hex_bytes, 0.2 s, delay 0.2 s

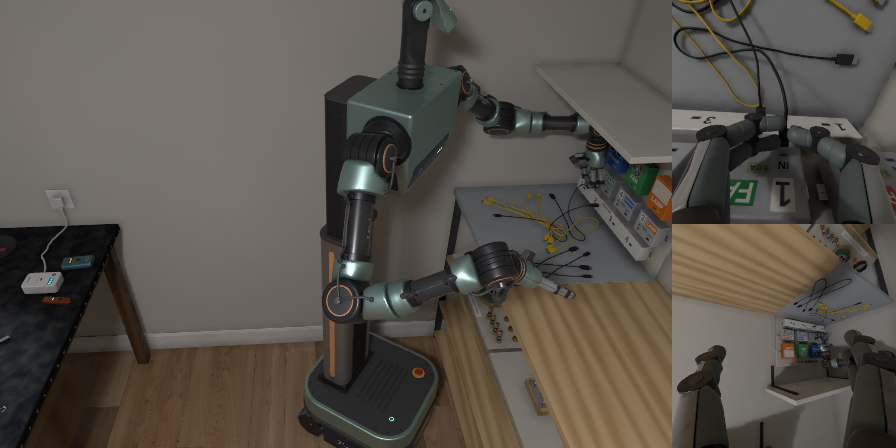R 450 785 849, 65 58 50, -61 0 79, 126, tips 0 -75 146, 12 74 147, -12 74 147. L 882 982 1527, 14 99 1, -7 0 100, 4, tips 0 12 130, 12 -6 131, -12 -11 131. Base. Camera 1096, 0 60 80, 100 0 0

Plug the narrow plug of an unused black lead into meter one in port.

7FF8057FD8008008000008008008008008008008008008007CA805805800800800FFF800800800800800800800800800800800800
